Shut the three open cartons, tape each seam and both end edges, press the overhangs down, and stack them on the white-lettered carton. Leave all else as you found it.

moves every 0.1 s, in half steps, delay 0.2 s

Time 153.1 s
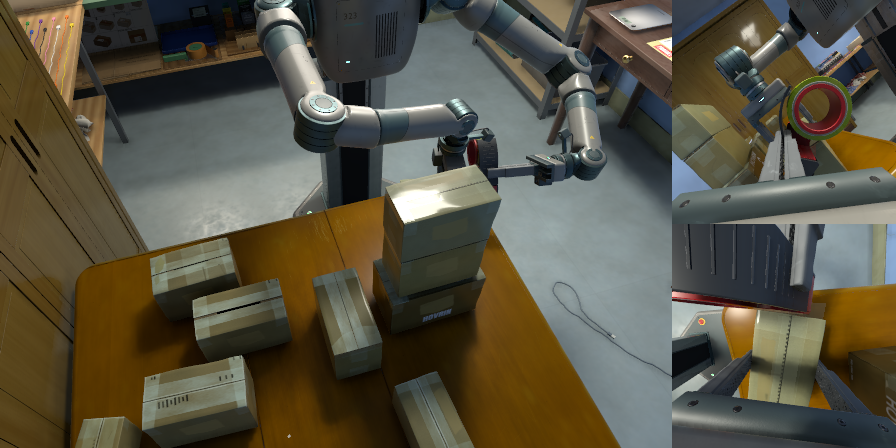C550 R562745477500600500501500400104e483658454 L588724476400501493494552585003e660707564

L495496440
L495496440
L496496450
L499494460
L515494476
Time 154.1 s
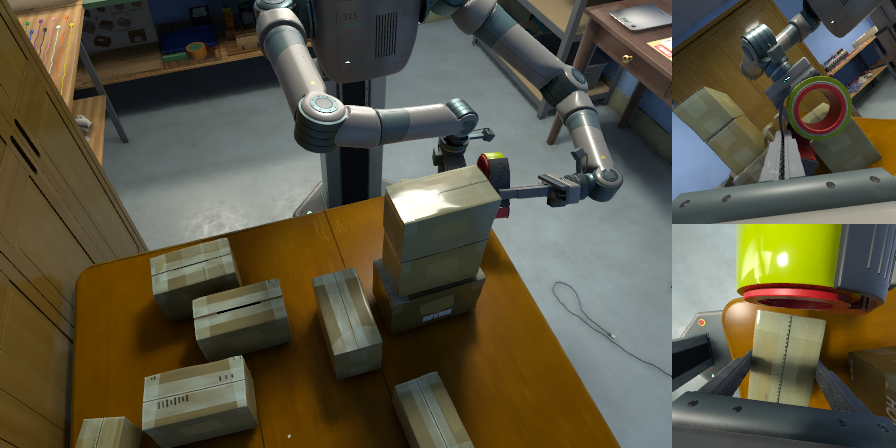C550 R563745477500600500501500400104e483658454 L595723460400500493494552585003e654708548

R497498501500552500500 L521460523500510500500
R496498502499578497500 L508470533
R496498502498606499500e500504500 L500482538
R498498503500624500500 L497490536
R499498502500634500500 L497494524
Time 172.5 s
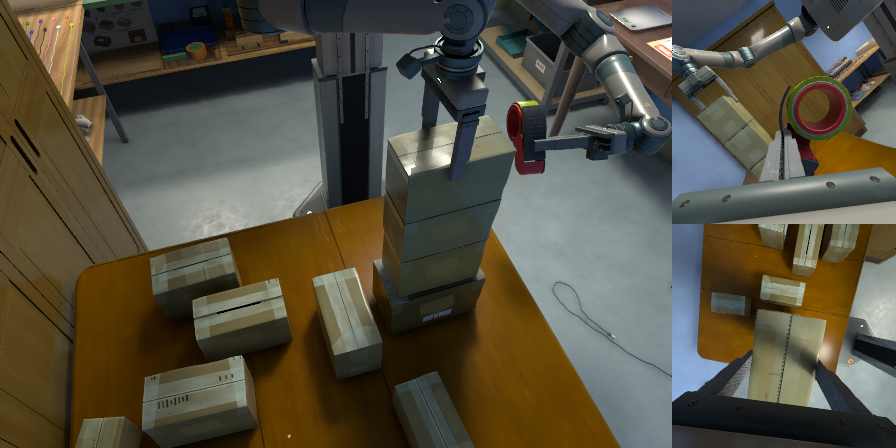C550 R539645410500600500471500596120e466591453 L603684460400500492493552585003e655666548

hold
R498496503 L496494502
R495490504 L496484502
R495478504 L496472502
R495456504 L492460505501500498500
R495436504 L486454508503500495500
R491414506 L474460512506500487500
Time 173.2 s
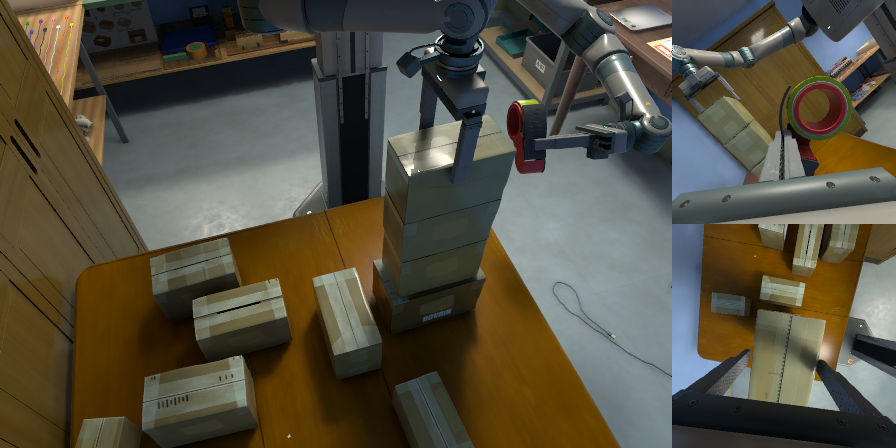C550 R539642410500600500471500596122e466589454 L602682460400500492493552585003e656665549

R484402514 L462476519510500480500
R471402524e487444518 L443504528512498472500
R453412537e462440516 L429534534515498465500
R433434550e429448512 L416562540518498457500
R419454562e403450515 L411582544521496452500
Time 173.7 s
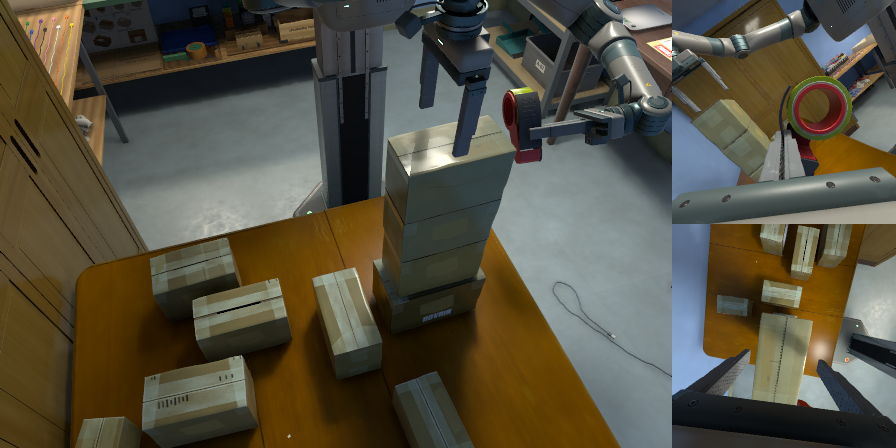C550 R536625413500600500471500596122e465579456 L594679463402515492500547588003e661660554

R407482569e387462514 L408592546520494449500
R404504574501500498500 L408598546520494449500
R403530576 L410598545520492449500
R407548574 L412598539520492449500
R412564570 L414596529520490449500
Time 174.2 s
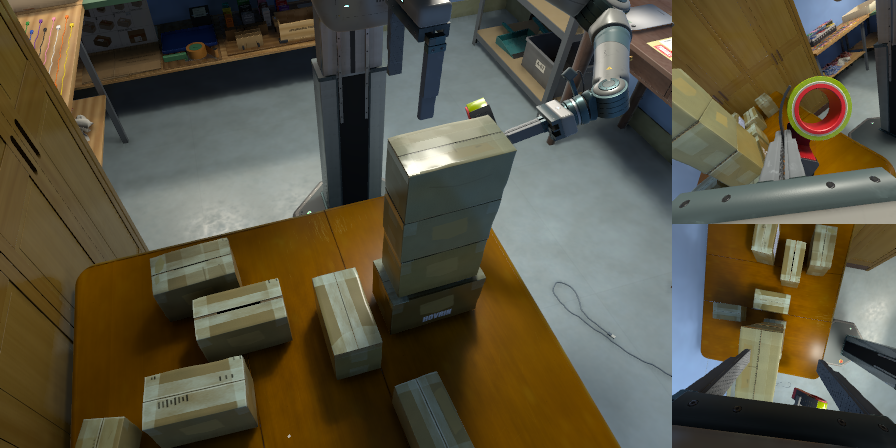C550 R519621426501600499471501596122e441572459 L577698472413549493511533594003e664655556

R419572565 L416594514518490448500
R429570557 L419592494516488448500
R441560546 L419592478516488448500
R456544536 L423590461514486447500
R470530526e471514505 L426590452514484447500
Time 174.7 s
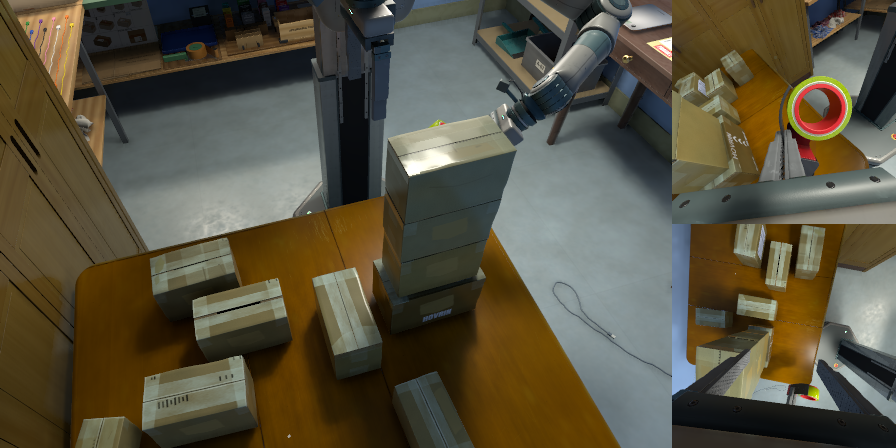C550 R504634438501600499471501596122e422579461 L560718474437578495513517598003e658656541

L429588444512484446500
R492506509 L430588442511484448500
L428588441510484447500
L432588443508484449500e341518382
L437588449505484454500
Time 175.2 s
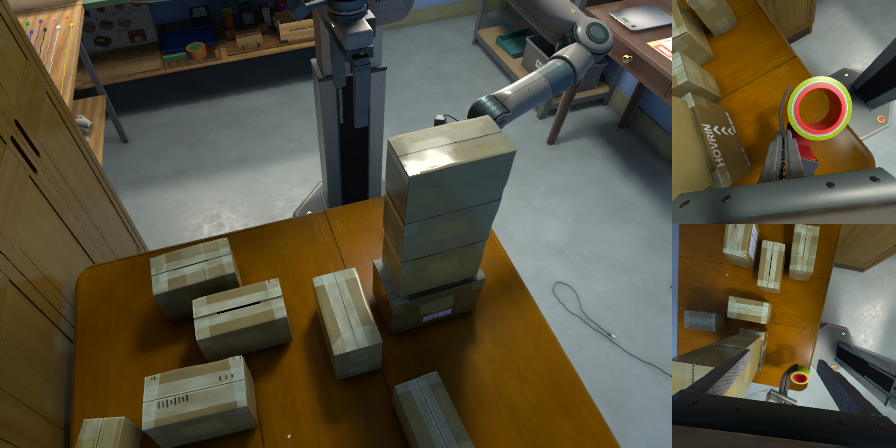C550 R500638441501600500471500596122e417580462 L545737463470595498507504600003e634661514

L447588457504486460500
L458586469503490469500
L471580479502492478500
R502498504 L483568489501496487500
L493556496
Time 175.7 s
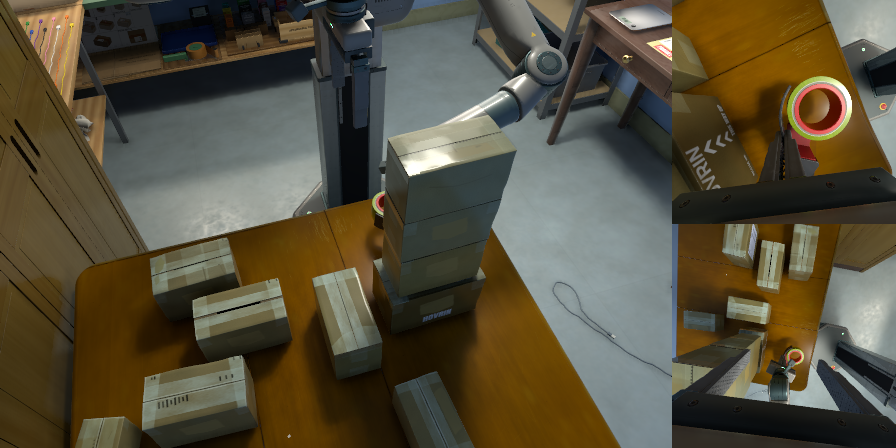C550 R499638441501600500471500596122e417580462 L534753455496600500499500600003e605666499

L498538499
L501524503
hold
hold
hold
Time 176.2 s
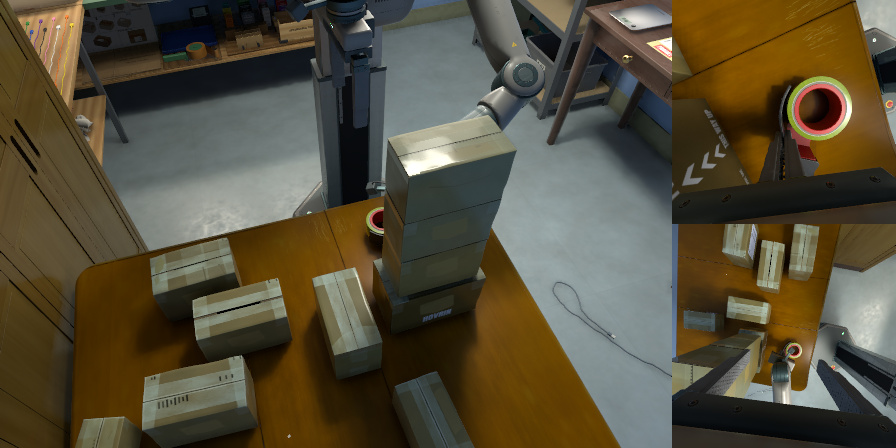C550 R500639441501600500471500596122e417580462 L533763453500600500498500600003e600670500

hold
hold
hold
R505498503 L503498502
R508498503 L505498503
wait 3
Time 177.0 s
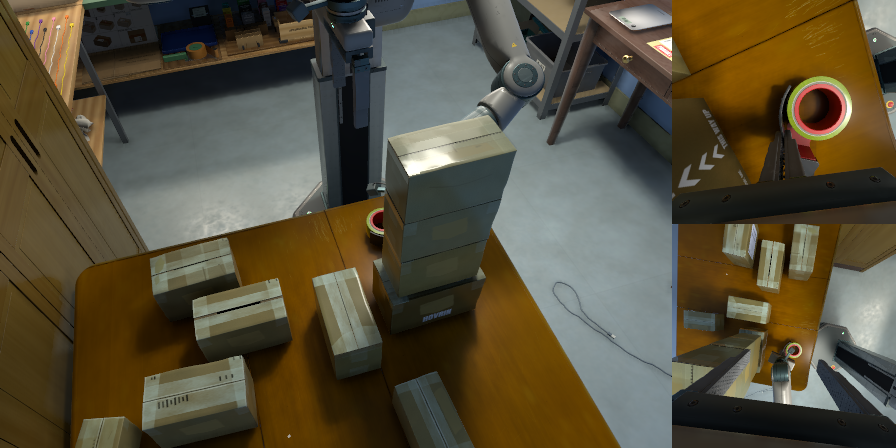C550 R500639441501600500471500596122e418580462 L533764453500600500498500600003e600670500

hold
L501498503501500498510
L501498503501500498509
hold
hold
hold
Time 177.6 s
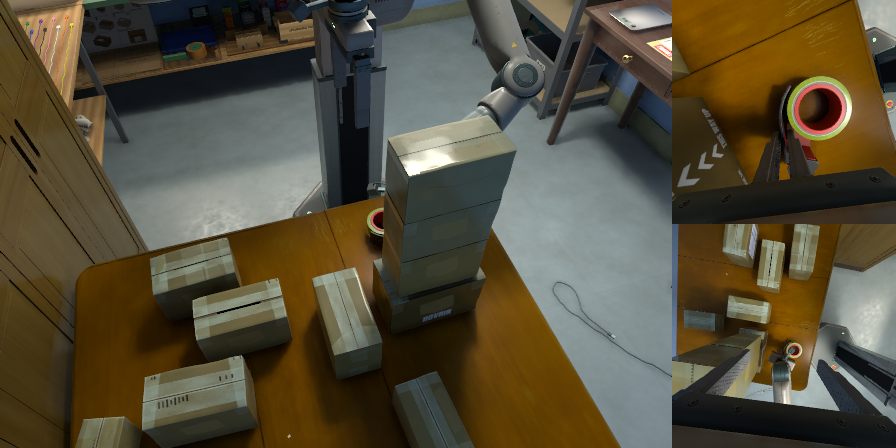C550 R500639441501600500471500596122e418580462 L533764454500600501498499600012e600670500

L501492503
L501484503
L501472503
L502460501
L502446501
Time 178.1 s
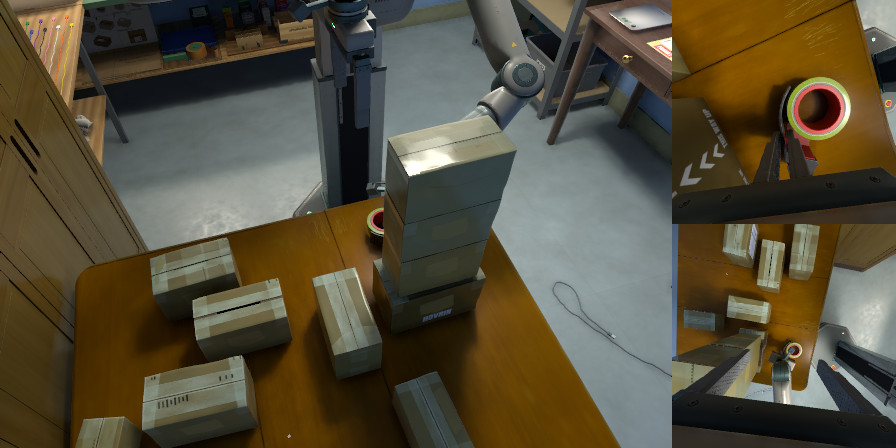C550 R500639441501600500471500596122e418580462 L533762454500600501498499600012e600669499

L501434503499500502509
L501418503
L502400501500498500523
L501384503
L501374503500500500523
